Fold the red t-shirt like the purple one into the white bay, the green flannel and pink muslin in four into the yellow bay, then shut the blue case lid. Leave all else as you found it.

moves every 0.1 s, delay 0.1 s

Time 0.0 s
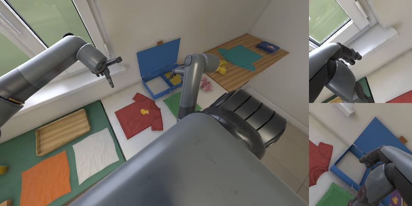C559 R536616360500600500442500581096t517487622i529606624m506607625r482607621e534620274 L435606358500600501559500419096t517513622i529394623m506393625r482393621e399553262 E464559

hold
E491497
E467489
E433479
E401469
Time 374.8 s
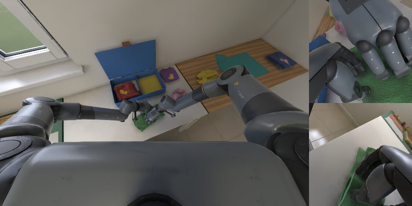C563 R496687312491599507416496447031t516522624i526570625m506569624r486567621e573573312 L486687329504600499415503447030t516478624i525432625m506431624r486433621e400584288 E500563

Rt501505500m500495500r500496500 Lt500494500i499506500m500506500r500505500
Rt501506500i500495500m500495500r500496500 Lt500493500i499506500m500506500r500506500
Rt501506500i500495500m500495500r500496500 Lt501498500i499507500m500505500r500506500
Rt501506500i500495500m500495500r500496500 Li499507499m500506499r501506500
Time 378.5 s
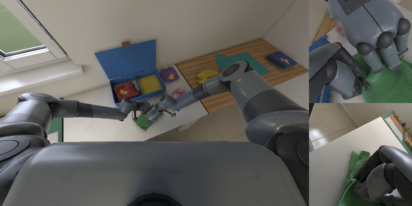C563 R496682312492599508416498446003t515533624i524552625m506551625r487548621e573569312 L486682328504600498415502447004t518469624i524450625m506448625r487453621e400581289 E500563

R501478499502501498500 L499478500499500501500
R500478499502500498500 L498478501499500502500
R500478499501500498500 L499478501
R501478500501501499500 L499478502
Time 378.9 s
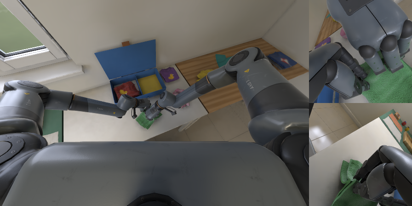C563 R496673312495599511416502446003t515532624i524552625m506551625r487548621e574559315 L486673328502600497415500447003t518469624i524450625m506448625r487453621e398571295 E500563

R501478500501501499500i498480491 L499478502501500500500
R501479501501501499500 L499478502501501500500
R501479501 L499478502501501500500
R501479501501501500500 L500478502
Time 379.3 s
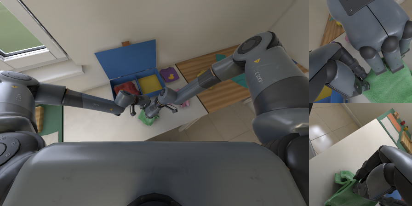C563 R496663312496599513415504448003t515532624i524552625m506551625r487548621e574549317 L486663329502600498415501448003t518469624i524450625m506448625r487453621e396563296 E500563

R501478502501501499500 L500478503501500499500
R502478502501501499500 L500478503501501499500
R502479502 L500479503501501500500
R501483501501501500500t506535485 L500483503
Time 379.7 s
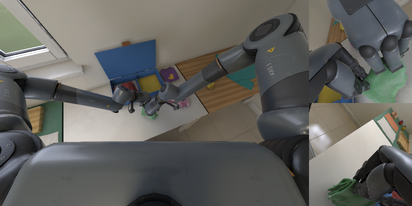C563 R496654313497599514414505449003t515532624i524551625m506551625r487548621e575540317 L487654330504600499414503448003t518469624i524449625m506448625r487453621e394556296 E500563

R501488501 L500488502501500500500e500487502
R501494501 L500493502e500493501
L499498501e501498501
hold
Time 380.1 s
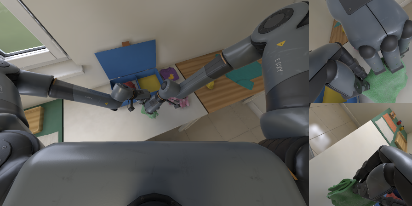C563 R497649314497599515414505449003t515532624i524552625m506551625r487548621e576535316 L487649331504600501414504449003t518469624i524449625m506448625r487453621e394551297 E500563

Ri498480491
hold
Rm500488494
hold
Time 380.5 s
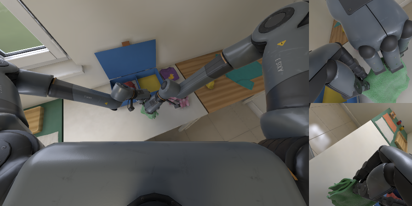C563 R497649314497599515414505449003t515532624i524551625m506551625r487548621e576535316 L487649330504600501414504449003t518469624i524449625m506448625r487453621e394550297 E500563

hold
Rt506536485
hold
hold
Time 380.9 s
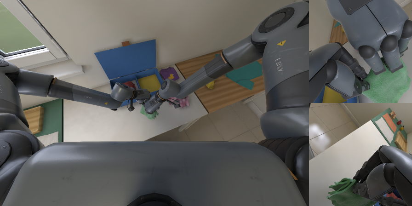C563 R497649314497599515414505449002t515532624i524551625m506551625r487548621e576535316 L487649330504600501414503449003t518469624i524449625m506448625r487453621e394550297 E500563

Ri498480491m500488494
hold
hold
Rt506537484i498480490m500487493
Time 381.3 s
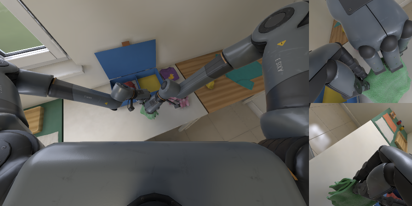C563 R497649314497599515414505449002t515532624i524551625m506551626r487548621e576535316 L487649330504600501414503449003t518469624i524449625m506448625r487453621e394550297 E500563

hold
hold
hold
hold
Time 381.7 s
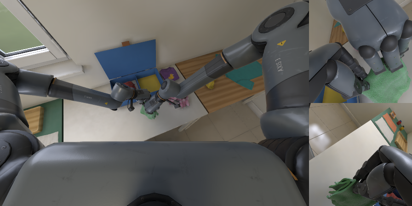C563 R497649314497599515414505449002t515533624i524552625m506551626r487548621e576535316 L487649330504600501414503449003t518469624i524449625m506448625r487453621e394550297 E500563

R501494504501501499500 L500494506500501500500
R502488510501502499500 L502488512501501499500
R503482517502502499500 L503482518503502498500
R504478522503503498500 L504478523504503498500
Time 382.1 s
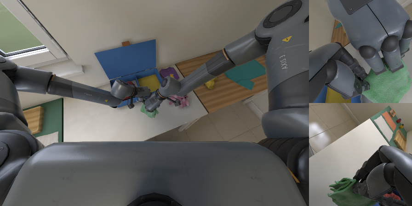C563 R497646317499599516413507451002t515533624i524552625m506551626r487548621e575532316 L488646334505600501414505450003t518469624i524449625m506448625r487453621e395548298 E500563

R505480524503504498500 L505480527504503498500
R505485525503504498500 L505485527503502498500
R505492527504503497500 L505492528503502497500
R504497528504503497500 L505497530504503496500
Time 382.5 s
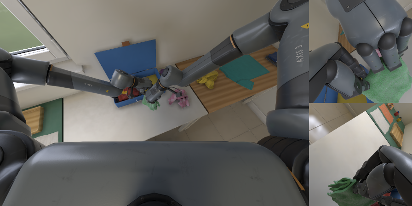C563 R499638328503598521411512456002t515532624i524551625m506551626r487548621e575523315 L490638345509599506412511454003t519468624i524449625m506447625r487453621e397543301 E500563

R504499528503503497500 L504499530504503496500
R504499529504503496500 L504499530504502496500
R504499529504504496500 L505499531504502496500
R505499530504504497500 L504500532504502497500
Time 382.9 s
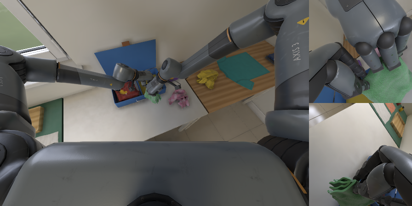C563 R501637341509596526410519460002t515532624i524551625m506550626r487548621e570521315 L493637358515598511411518458003t519468624i524449625m506447626r487453621e400547303 E500563

R505499531504503497500 L505500533504502497500
R505500532504503497500 L505500533505502496500
R504500532504503496500 L505500534505502496500
R504500533504503496500 L504501534504502496500
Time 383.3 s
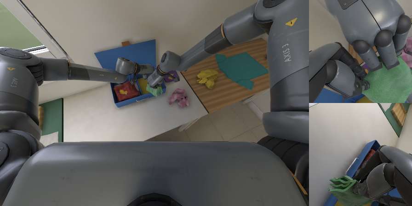C563 R503637355515594530409525466002t515532624i524551625m506550626r487548621e566521316 L496637372521596516411525462003t519468624i524448625m506447626r487453621e405552306 E500563

R504499534504503497500m500488494 L504500536504502496500
R504500533504504497500e492511504 L504500535504502497500
R504500528503503497500e495511503 L504500529503502497500
R503501520502502498500e497511503 L503500521503501498500
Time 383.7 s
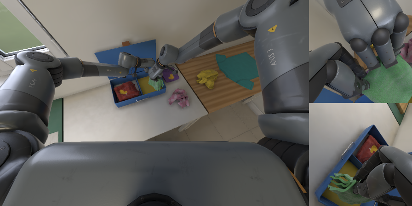C563 R505637370521592534409531472002t515532624i524551625m506550626r487548621e561524317 L498637388526594520411532467003t519467623i524448625m506447626r487453621e414558310 E500563

R502500510 L501500511
L499500503
hold
hold
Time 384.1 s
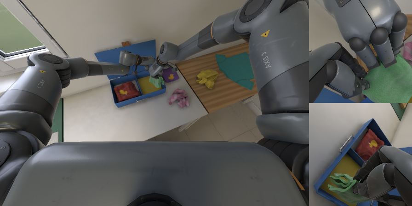C563 R506637374522591535409533473002t514532624i524551625m506550626r487548621e560527318 L499638392528594522411534468003t519467623i524448625m506447626r487453621e419561312 E500563

hold
hold
hold
hold
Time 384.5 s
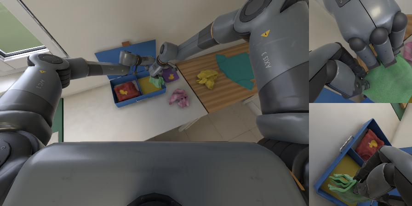C563 R506638374522591535409533473002t514532624i524551625m506550626r487548621e560527318 L499638392528594522412534468003t519467623i524448625m506447626r487453621e418561311 E500563

hold
hold
R500500499e500500499 L499500500e498503500
Re501500498 Le497504500
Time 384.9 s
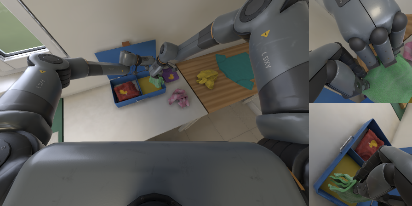C563 R506637374522591535409533473002t514532624i524551625m506550626r487548621e560527318 L499637392528593522412534468003t519467623i524448625m506447626r487453621e419561312 E500563

R500499499e501501498 L499499500e497503500
Re502501497 Le497502501
Re502503497 Le496503501
Re502503496 Le496504501
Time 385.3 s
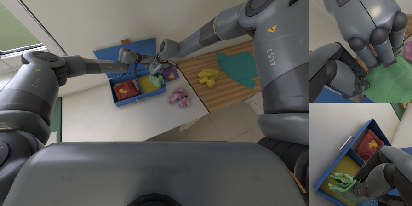C563 R506633374522591535409533473002t514532624i524551625m506551626r487548621e560523317 L499633392528594522412534468003t519467623i524448625m506447626r487453621e417558312 E500563

Re501503496 Le496503501
Re501503495 Le496503501
Re501505495 L499499500e496504501
Re502505494 Le497504500
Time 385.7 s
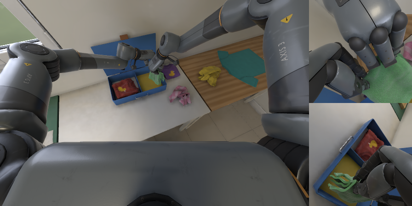C563 R506625374522591535409533473002t514532624i524551625m506551626r487548621e561517316 L499625392528594522412534468003t519467623i524448625m506447626r487453621e415552312 E500563

Re502505494 Le497504500
Re501506494 Le497504500
Re501507494 Le498505499
Re502507494 L500499500e498505499
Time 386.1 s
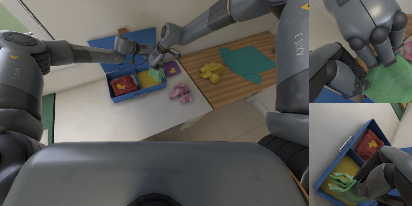C563 R506616374522591535409533473002t514532624i524551625m506551626r487548621e561511313 L499616392528593522412534468003t519467623i524448625m506447626r487453621e414545312 E500563

Re501507494 Le499505499
R500500499e500505495 L499500500e499504499
Re500504497 Le499502499
hold
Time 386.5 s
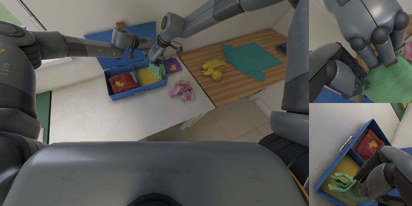C563 R506609374522591535409533473002t514532624i524551625m506551626r487547621e562507311 L499609392528594522412534468003t519467623i524448625m506447626r487453621e413539311 E500563

hold
hold
hold
hold
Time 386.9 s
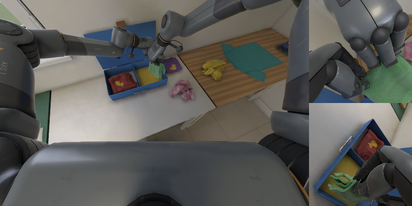C563 R506608374522591535409533473002t514532624i524551625m506551626r487547621e562507311 L499608392528594522412534468003t519467623i524448625m506447626r487453621e413539311 E500563

hold
hold
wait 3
R503500503501501499500 L502501503501501499500
R506500507502501498500e501504500 L505501508501501498500
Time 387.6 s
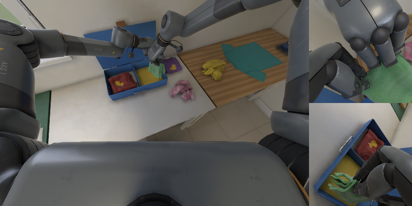C563 R506608374523591535409533473002t514532624i524551625m506551626r487547621e562507311 L499608392528593522412534468003t519467623i524448625m506447626r487453621e413539311 E500563

R510500511502501497500e503506501 L509500512502501497500
R514500515502502496500e503507503 L513499515503501496500
R515500516502503495500e502506503 L515500516503501495500
R515500515502503495500e502507503 L515501515503501495500
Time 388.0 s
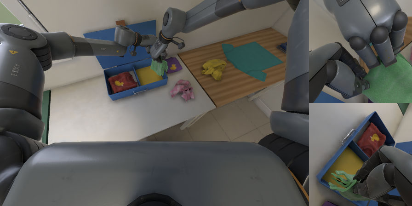C563 R511607379528589537411538476002t514532624i524551625m506551626r487547620e563508311 L504607398533591524413540471003t519467623i524448625m506447626r487453621e417543313 E500563

R515500514503502495500e503507503 L514501515504501495500
R515500514503502495500e504507502 L514500514504501495500
R516501513503502495500e503507503 L515501514503501495500
R517501513503502495500e503507503 L516501514503501495500
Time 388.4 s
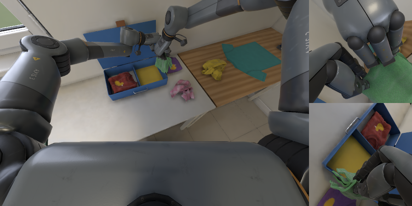C563 R517607386535585539413545480002t514532624i524551625m506551626r487547620e564511313 L511607404541587528416547475003t519467623i524447626m506447626r487453621e424550316 E500563

R520502514502502494500e502508503 L518503515503500495500
R521504514502502493500m500487493e502510503 L520505515503500494500
R519506513503503493500e501510503 L518507514504501493500
R515509510503503494500e500511504 L514509511503501494500
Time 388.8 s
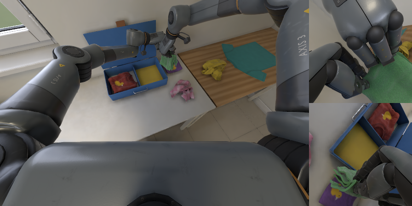C563 R526608392544580541417553484002t514533624i524551625m506551626r487547620e565515314 L519608410548582530420555478003t519466623i524447626m506447626r487453621e437558317 E500563

R509513505502502495500e500512504 L507512506502500496500
R504515501e501513504 L501516502502500497500
R500514500e501511503 L499517500501500499500e522514493
R500512500e501509502 L499512500e515506496
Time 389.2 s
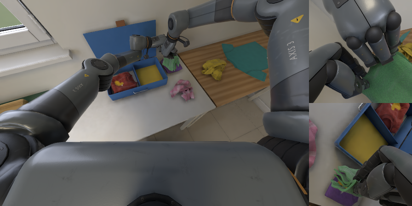C563 R529613394549577541420558487001t514533624i524551625m506551626r487548621e565520316 L523614412554578531423561480003t519466623i524447626m506446626r487453621e451568315 E500563

R501510499e502508502 L503507498500500500500e510501499
R500509499e502508502 L505508497500501499500e508493500
R499510499e501509502 L499509499501500500500e506490503
R496511498500499501500e502510502 L490510503501498502500e500492503
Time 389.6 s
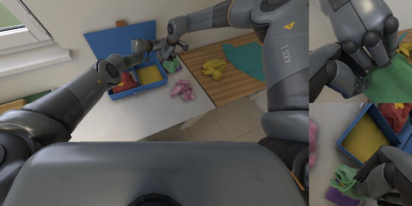C563 R529618394549577541420558487001t514533624i524551625m506550626r488545619e566524317 L524618412554578531423561481003t519466623i524447626m506446626r487453621e456568314 E500563

R491511497500499502500e500509502 L486512500499498503500e489490506
R485510494499499502500 L482512496e477480508
R480508491499499502500 L479508493499499502500e469476509
R478508489499500502500 L477506491499500503500e468481505
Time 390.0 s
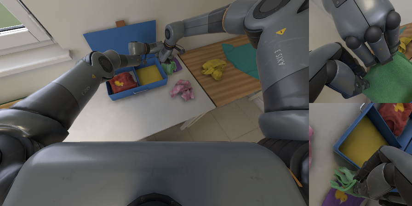C563 R524623393546578541418556486001t514533624i524551625m506551626r487547620e566528317 L517623411551580531422558478003t519466623i524447626m506446626r487453621e452563316 E500563

R478508489499500503500 L477506490499500503500e470488502
R480509490499499504500 L479508491499500504500e474492499
R482510492499499504500 L481509492499500505500
R483510492498499505500 L483510493498499505500
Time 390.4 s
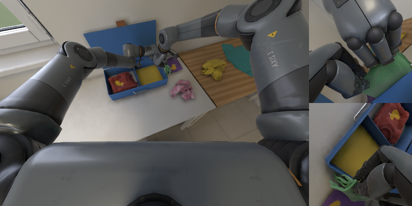C563 R515626389542581541416552484001t514533624i524551625m506551626r487547620e563530318 L508626407547583530419554477003t519466623i524447626m506447626r487453621e439556318 E500563

R483510492498498506500 L483509493498499506500
R484510492498498506500 L482509493498499506500
R484510492498498506500 L482510493498499506500
R484511492498498506500 L483511493497499506500
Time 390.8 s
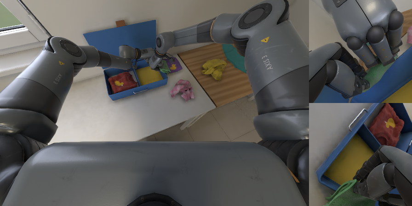C563 R507631385534585539412544480001t514533624i524551625m506551626r487547620e562535319 L500631403539588529415546475003t519466623i524447626m506447626r487453621e433553317 E500563

R484512493498498507500 L483511494497499507500
R484512493497498508500 L484511494497499509500e493494499
R485512492496498509500 L485511493496499510500e494495500
R485512492496497510500 L485511493496499510500e497493500
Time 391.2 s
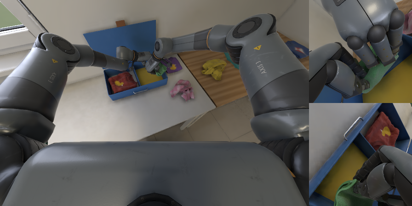C563 R500636382524590536409534476001t514534624i524551625m506551627r487547620e563541319 L493636400528593525411535471003t519467623i524447626m506447626r487453621e429550317 E500563

R486512493497497510500 L486511494496499509500e500493500
R489510495498498508500 L489509496497499508500e501495500
R492507496498499505500 L492506497498499506500e500498501
R496504497499499503500 L496503498e500498500
